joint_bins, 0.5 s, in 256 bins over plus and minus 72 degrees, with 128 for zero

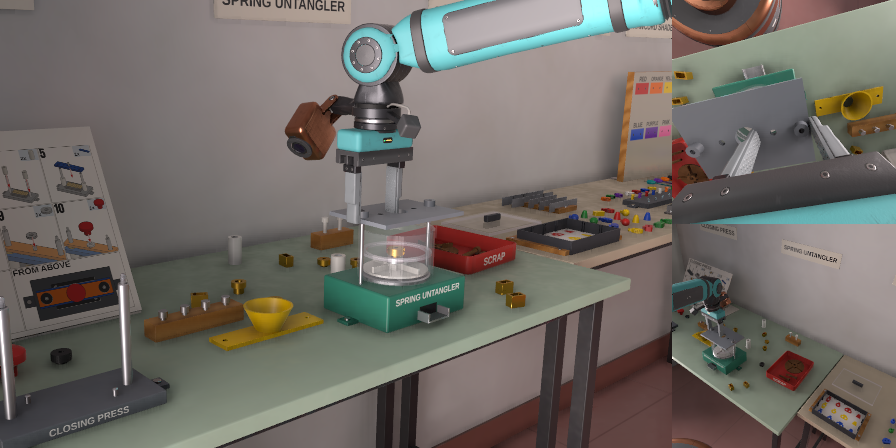R joints -20 -7 111 0 76 22, 548 178 161, 0 0 -100, 3 100 0, 67. Camera -207 982 396, 70 -68 -23, -69 -72 2

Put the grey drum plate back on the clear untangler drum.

128 128 128 128 128 128 133
